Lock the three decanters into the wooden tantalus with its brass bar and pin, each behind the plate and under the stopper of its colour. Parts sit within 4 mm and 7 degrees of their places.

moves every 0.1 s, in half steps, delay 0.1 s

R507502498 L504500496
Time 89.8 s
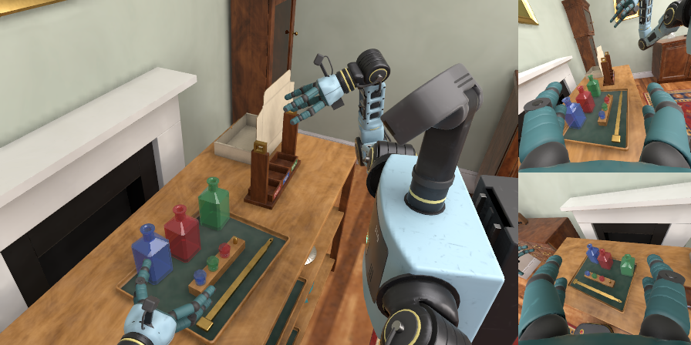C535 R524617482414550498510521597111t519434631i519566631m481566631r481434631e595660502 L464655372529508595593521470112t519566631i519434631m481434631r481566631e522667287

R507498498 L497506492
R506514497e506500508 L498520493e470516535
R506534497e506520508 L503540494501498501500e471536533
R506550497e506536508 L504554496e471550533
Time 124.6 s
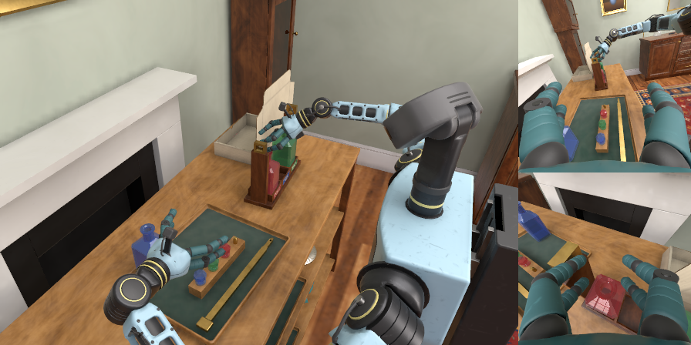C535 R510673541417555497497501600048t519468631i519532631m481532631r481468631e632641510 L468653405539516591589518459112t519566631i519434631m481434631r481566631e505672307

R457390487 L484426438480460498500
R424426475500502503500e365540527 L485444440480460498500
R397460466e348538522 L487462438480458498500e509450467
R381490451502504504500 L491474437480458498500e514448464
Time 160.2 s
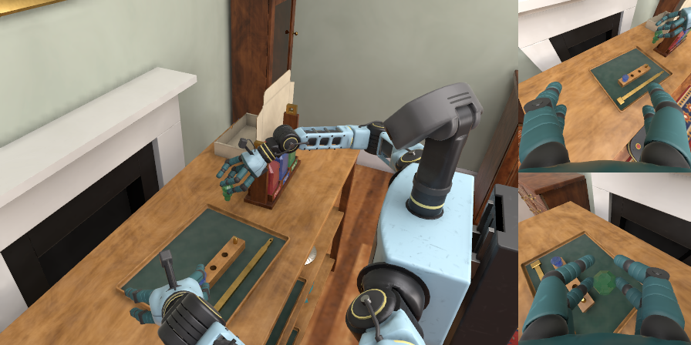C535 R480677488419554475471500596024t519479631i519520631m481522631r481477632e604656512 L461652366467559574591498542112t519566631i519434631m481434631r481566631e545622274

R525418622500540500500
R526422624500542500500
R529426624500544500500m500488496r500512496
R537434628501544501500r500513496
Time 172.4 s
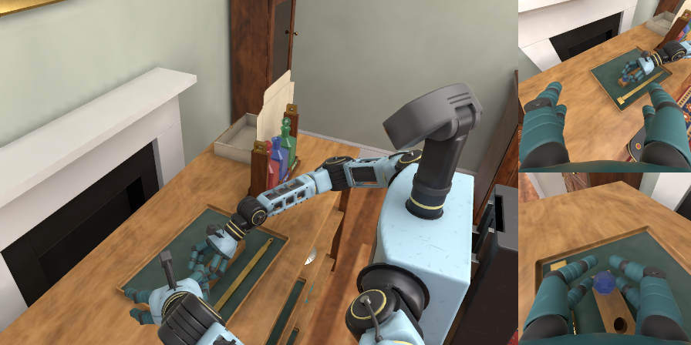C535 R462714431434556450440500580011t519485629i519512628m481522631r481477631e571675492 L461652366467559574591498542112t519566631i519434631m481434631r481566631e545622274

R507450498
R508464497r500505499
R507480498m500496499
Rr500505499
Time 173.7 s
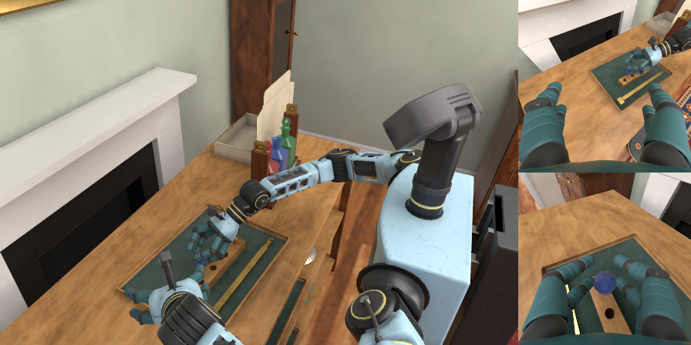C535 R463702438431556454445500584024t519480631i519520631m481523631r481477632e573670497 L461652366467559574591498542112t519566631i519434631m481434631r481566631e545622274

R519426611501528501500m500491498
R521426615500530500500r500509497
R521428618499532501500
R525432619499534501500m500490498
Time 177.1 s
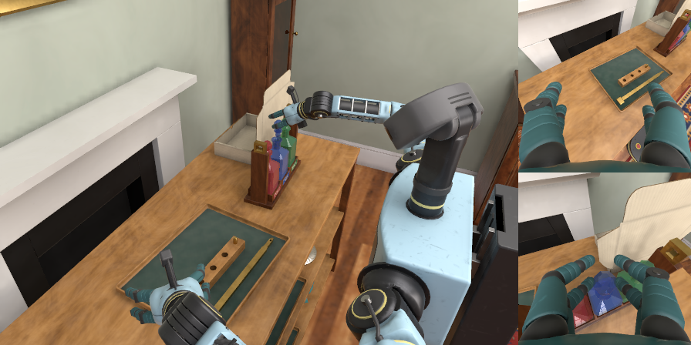C535 R521667565443556560572500569024t519479631i519520631m481522631r481478631e632641510 L461652366467559573591499542112t519566631i519434631m481434631r481566631e545622274

R506498497m500483495r500518494
R507498496
hold
Rm500482494
Rr500518493
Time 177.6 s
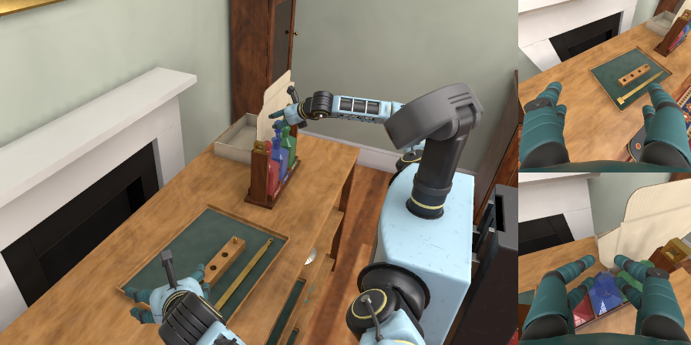C535 R521667565443556560572500569024t519479631i519520631m481522631r481478631e632640510 L461652366467559573591499542112t519566631i519434631m481434631r481566631e545622274

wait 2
R503508500m500481494r500518493
R501516501
R500524503500500500500r500519493
R501526501m500480493
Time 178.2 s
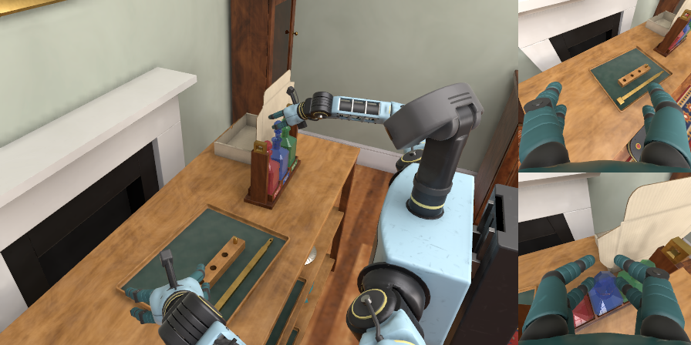C535 R520668565443556560572500569024t519480631i519520631m481522631r481478631e632641510 L461652366467559573591499542112t519566631i519434631m481434631r481566631e545622274

R503526500
R504526498
R504526498
R507526498m500479493
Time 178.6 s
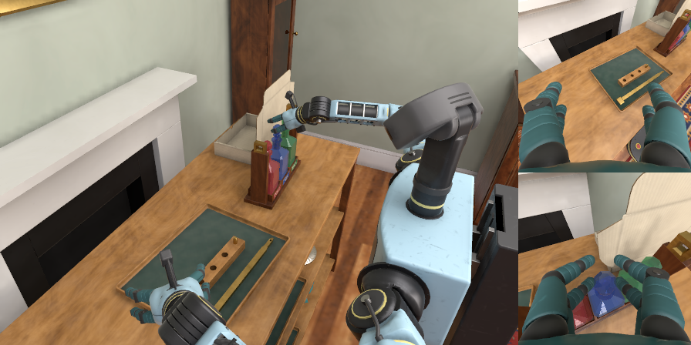C535 R520673565443556560572500569024t519479631i519520631m481522631r481479631e631641510 L461652366467559573591499542112t519566631i519434631m481434631r481566631e545622274

R506518500
Rm500479492
Rr500520493
Rm500478492
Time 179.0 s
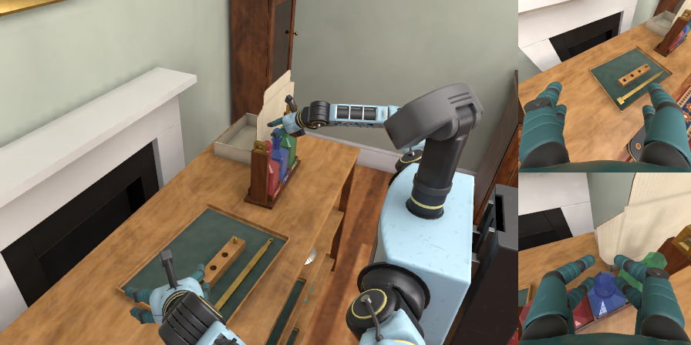C535 R520676565443556560572500569024t519479631i519520631m481522631r481478631e631642510 L461652366467559573591499542112t519566631i519434631m481434631r481566631e545622274

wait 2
Rt500489500i500511500m500489495r500509495
Rm500491495r500507496
Rm500493495r500506496
Rm500495496r500505497
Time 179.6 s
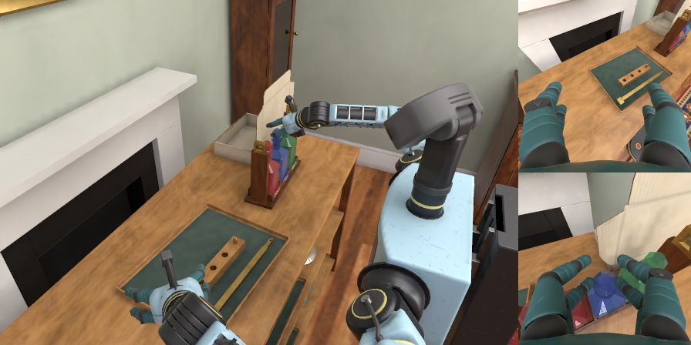C535 R520676565443556560572500569039t519472631i519527631m481522630r481477630e631642510 L461652366467559573591499542112t519566631i519434631m481434631r481566631e545622274

Rm500496498r500504498
Rm500498499r500502499
Rm500499500r500501499
Rm500501500r500499500
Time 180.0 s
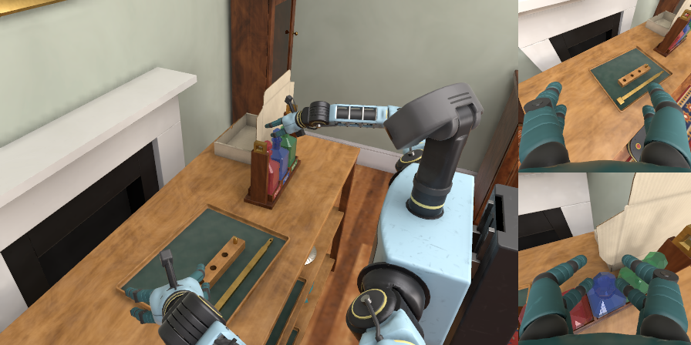C535 R520676565443556560572500569046t519469631i519531631m481522629r481476629e631642510 L461652366467559573591499542112t519566631i519434631m481434631r481566631e545622274

Rm500503501r500498500
Rm500504501r500497501
Rm500505501r500495501
Rm500506502r500495502
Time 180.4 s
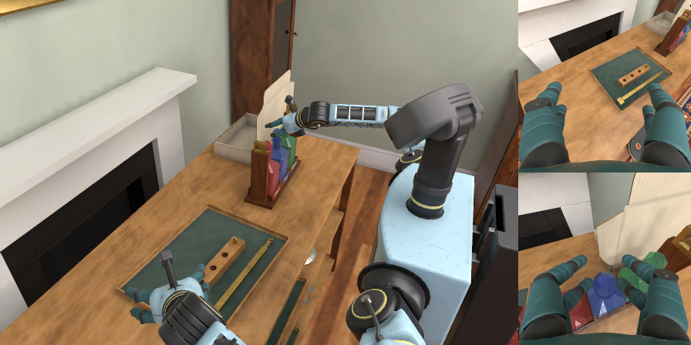C535 R520676565443556560572500569046t519469631i519531631m481525629r481474629e631642510 L461652366467559573591499542112t519566631i519434631m481434631r481566631e545622274

Rr500495501
Rm500504501r500497501
hold
hold
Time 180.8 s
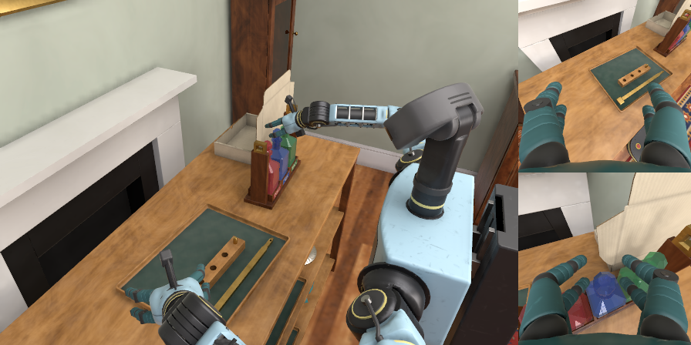C535 R520676565443556560572500569046t519469631i519531631m481531631r481469631e631642510 L461652366467559573591499542112t519566631i519434631m481434631r481566631e545622274

R507494498
R506482497
R504460493500498500500
R501440484499494499500t500505500i500495500m500495500r500505500
R495430462496486496500
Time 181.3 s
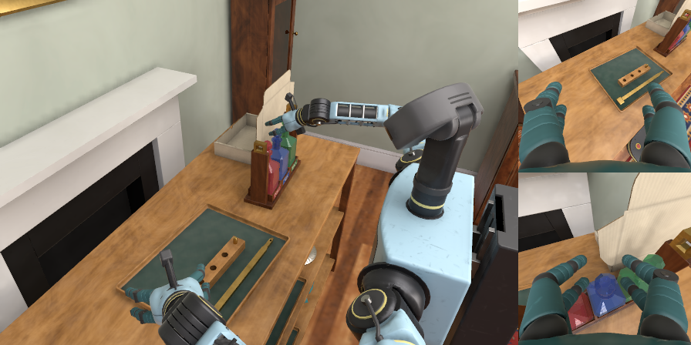C535 R520672565443556559572500570046t519469631i519531631m481532631r481469631e631641510 L461652366467559573591499542112t519566631i519434631m481434631r481566631e545622274

R487430433493478493500t500505500i500495500m500495500r500505500
R477440404491468489500t500505500i500495500m500495500r500505500
R472450386488462486500t500502499m500497499r500504499
R468462376488458483500t500506499i500491498m500491498r500509498
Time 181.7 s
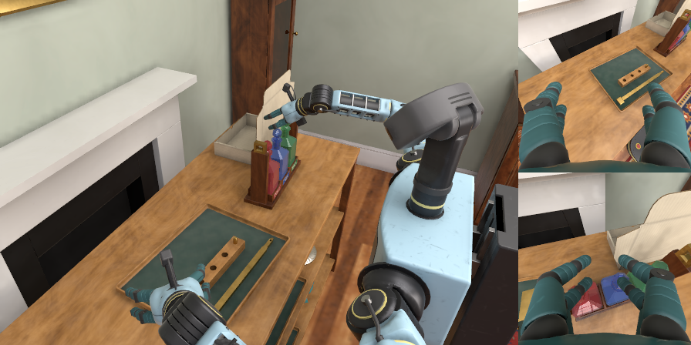C535 R516662554439561550563500578034t519475631i519525631m481526631r481474631e631641510 L461652366467559573591499542112t519566631i519434631m481434631r481566631e545622274

R466468372488456481500t500502500i500498500m500497500r500503500e407522523
R465476371488454481500t500505499i500494498m500493498r500507498
R463482372489454479500t500499501i500502501m500502501r500498501
R462494374491454478500
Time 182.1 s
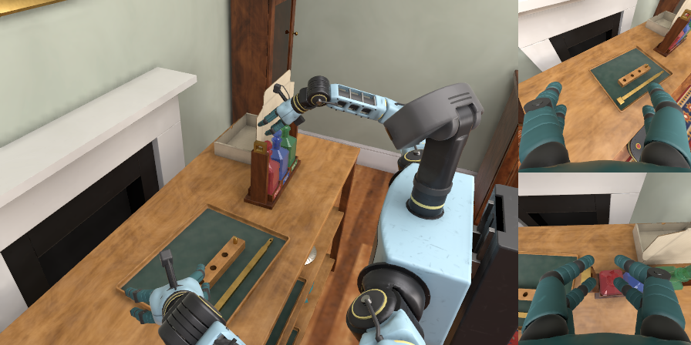C535 R510657533436571530542500591024t519479630i519520630m481520630r481481630e625642512 L461652366467559573591499542112t519566631i519434631m481434631r481566631e545622274

R461506378492454479500
R460520382494456478500
R458532387495456476500
R458548390496456475500r500499500
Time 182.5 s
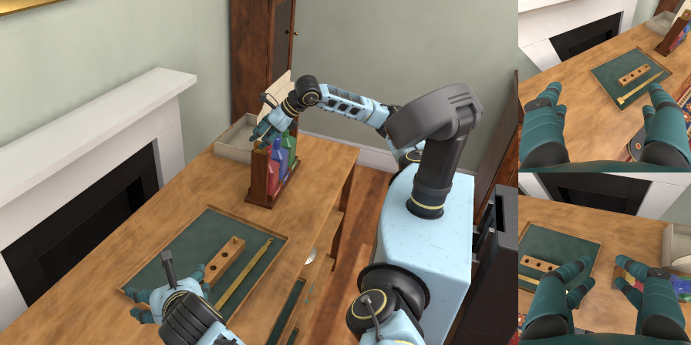C535 R503659514441580512519499598029t519477631i519522631m481523631r481478631e613644514 L461652366467559573591499542112t519566631i519434631m481434631r481566631e545622274

R457562394496456475500
R457572397498458476500
R459580398501458476500
R463584399502458477500
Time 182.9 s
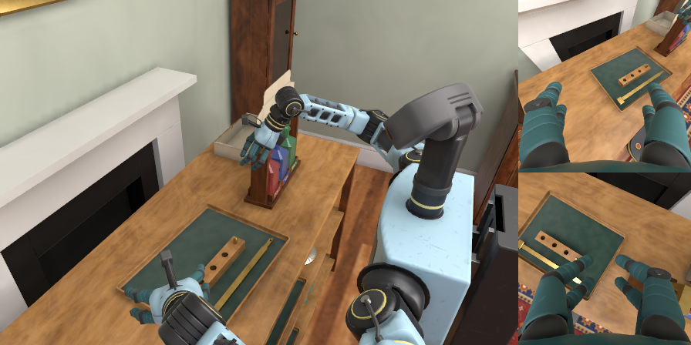C535 R495669496452588498495500600029t519477631i519523631m481523631r481477631e598647513 L461652366467559573591499542112t519566631i519434631m481434631r481566631e545622274

R467584398505458477500
R474584396505458477500
R478580395506456479500
R483578393508456480500
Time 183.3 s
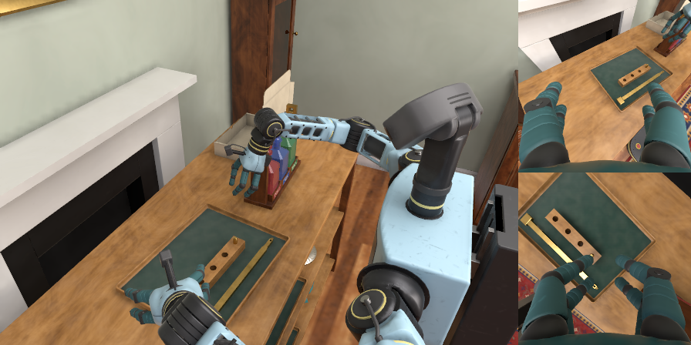C535 R489683480466593490471500596029t519477631i519523631m481523631r481477631e584651509 L461652366467559573591499542112t519566631i519434631m481434631r481566631e545622274

R484576392508456480500
R488574390509456481500
R492572391512456481500
R497570390512456484500
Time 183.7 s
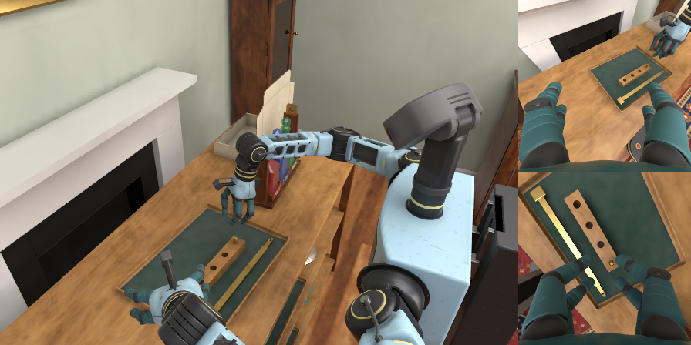C535 R486695463480597488448500586029t519477631i519523631m481523631r481477631e571655502 L461652366467559573591498542112t519566631i519434631m481434631r481566631e545622274

R497568390514456485500
R498570388514456485500
R499572390514456485500
R499576392515458487500
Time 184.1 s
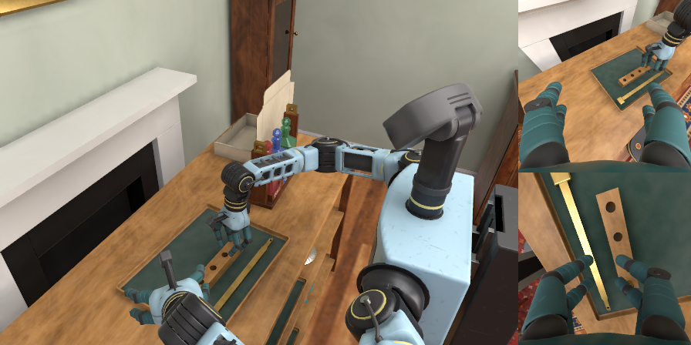C535 R484707445492599492429500570029t519477631i519523631m481523631r481477631e559657491 L461652366467559573591498542112t519566631i519434631m481434631r481566631e545622274

R503576401515460490500
R505566422513468493500
R505550445508478497500
R506530470
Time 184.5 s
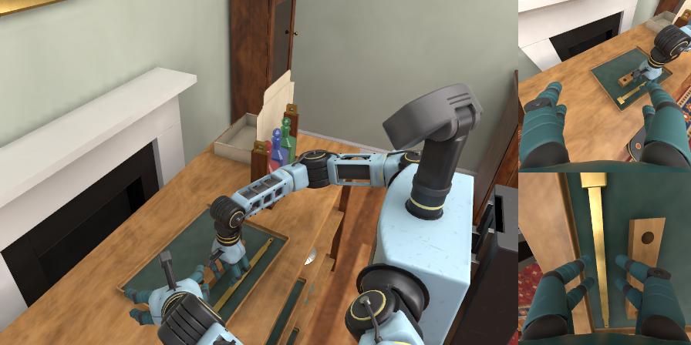C535 R484718430500600499416500554029t519477631i519523631m481523631r481477631e550660477 L461652366467559573591498542112t519566631i519434631m481434631r481566631e545622274

R507516487
hold
hold
R506500500500500500500
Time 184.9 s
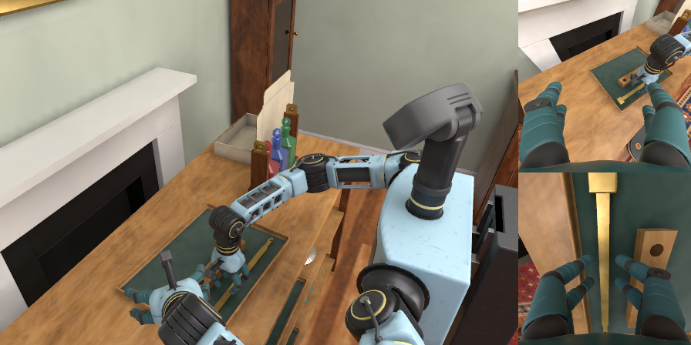C535 R484721427500600501414500551029t519477631i519523631m481523631r481477631e549661473 L461652366467559573591498542112t519566631i519434631m481434631r481566631e545622274

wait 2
R506512500
R507526501499500499500
R507538501
R507542501
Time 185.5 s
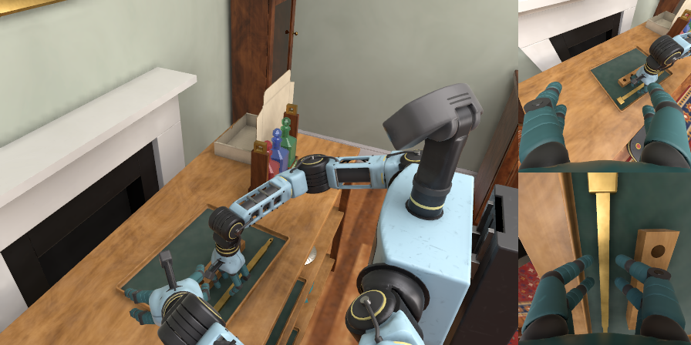C535 R484723427500600500414500551029t519477631i519523631m481523631r481477631e549662473 L461652366467559574591498542112t519566631i519434631m481434631r481566631e545622274

R507542501
R506538500
R507528501
hold
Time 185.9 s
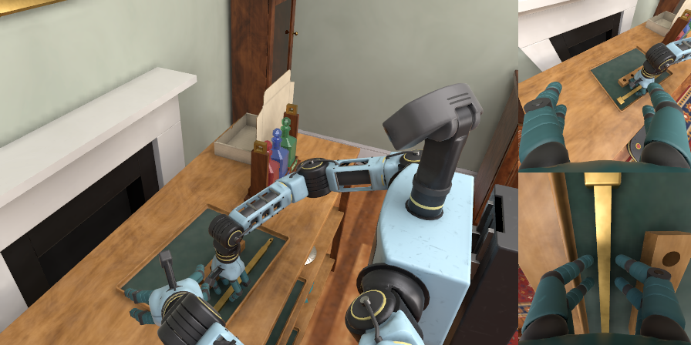C535 R484729427501600500414501551029t519477631i519523631m481523631r481477631e549664471 L461652366467559573591498542112t519566631i519434631m481434631r481566631e545622274

hold
Rt500506500i500495500m500495500r500505500
hold
Rt500506500m500495500r500505500
